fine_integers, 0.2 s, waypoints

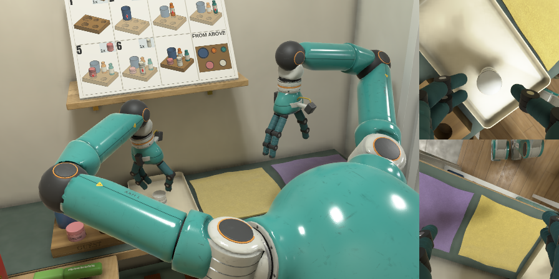R 323 -184 223, 0 0 -100, 0 100 0, 126, tips 0 -75 146, 12 74 147, -12 74 147. L 544 104 121, 8 -20 -98, -91 -42 1, 54, tips 0 36 145, 12 -35 147, -12 -35 146. Base. Camera -331 599 703, 71 -56 -42, -64 -77 -6
32297,-18419,22337,3,-31411,4,12610,0,-7487,14559,1151,7362,14675,-1152,7362,14675,54447,10428,12139,25285,-16189,2731,5390,0,3595,14539,1152,-3510,14656,-1151,-3500,14640,0,0,0

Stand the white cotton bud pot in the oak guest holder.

32299,-18416,22342,1,-31412,1,12610,0,-7487,14560,1152,7360,14675,-1152,7360,14675,54473,10331,11639,25287,-16176,2739,4798,0,3095,14539,1151,-3110,14656,-1152,-3100,14640,1,0,0
